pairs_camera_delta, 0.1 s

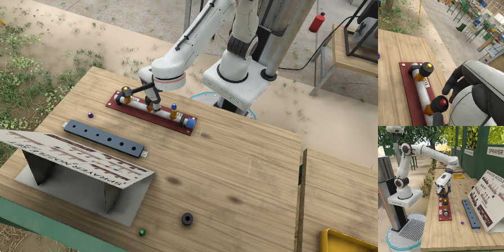R -150 -101 866, -9 54 83, -40 -79 47, 27, tips 23 33 155, 23 101 156, 9 62 105, -14 57 93, -30 56 84. Camera 767, 9 -55 -83

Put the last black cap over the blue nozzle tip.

position x=+2 y=-7 z=-15 rotation rx=-0.2 ry=-1.2 rz=-1.6 grip=-1 thumb thumb_x=+0 thumb_y=+0 thumb_z=+0 index index_x=+0 index_y=+0 index_z=+0 middle middle_x=+0 middle_y=+0 middle_z=-1 ring ring_x=+0 ring_y=+0 ring_z=+0 little little_x=+0 little_y=+0 little_z=+0
